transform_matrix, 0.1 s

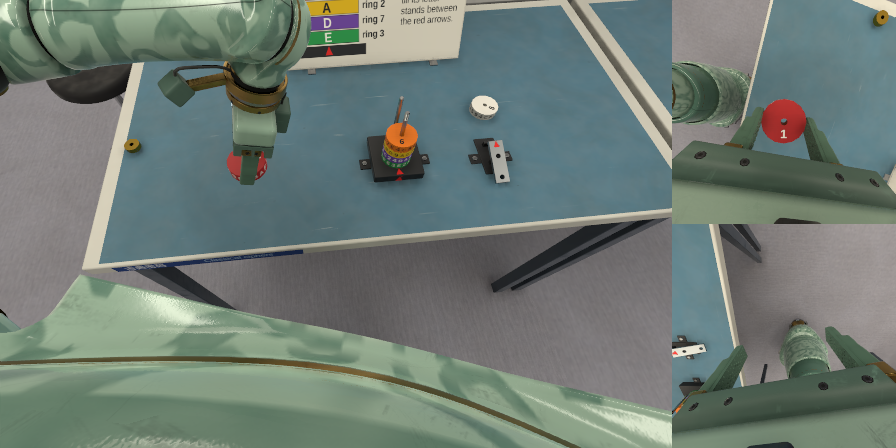R 340 -423 187, 0 0 -100, -84 -54 0, 110. L 383 208 152, -12 28 -95, 93 37 -1, 56. Base. Head 12 64. Camera 123 13 543, 42 9 -90, 22 -98 0
right matrix: 0.540 -0.842 -0.001 0.340 -0.842 -0.540 -0.004 -0.423 0.003 0.003 -1.000 0.187; gripper: 0.110
left matrix: -0.350 0.929 -0.121 0.383 0.884 0.371 0.285 0.208 0.309 -0.008 -0.951 0.152; gripper: 0.056
base: 0.000 0.000 0.000
head: 0.217 1.121

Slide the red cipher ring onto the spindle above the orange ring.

right matrix: 0.540 -0.842 -0.001 0.340 -0.842 -0.540 -0.003 -0.423 0.002 0.002 -1.000 0.186
left matrix: -0.253 0.963 -0.089 0.386 0.918 0.268 0.293 0.170 0.306 -0.008 -0.952 0.179; gripper: 0.046
